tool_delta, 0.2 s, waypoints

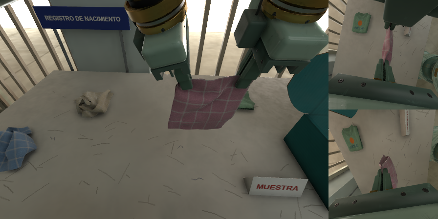R 143 148 245, -1 95 30, -4 30 -95, 3. L 40 152 247, 35 90 26, -6 30 -95, 3. Base. Head 3 42. Camera 426, 0 67 74, 100 0 0

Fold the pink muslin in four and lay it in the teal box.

R502500500500500500497 L501500501500500500497 B500472500
